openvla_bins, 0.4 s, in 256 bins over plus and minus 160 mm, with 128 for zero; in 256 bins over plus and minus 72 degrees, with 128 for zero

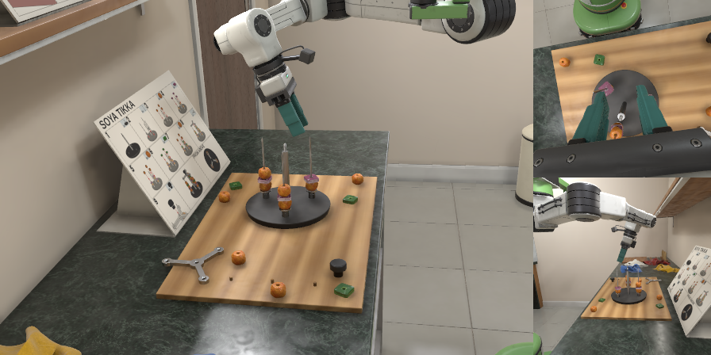R 68 -111 1353, 44 85 29, -19 41 -89, 39. Base. Camera 1494, -6 -91 -41

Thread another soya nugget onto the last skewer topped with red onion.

186 120 187 130 156 141 105 128 128 128
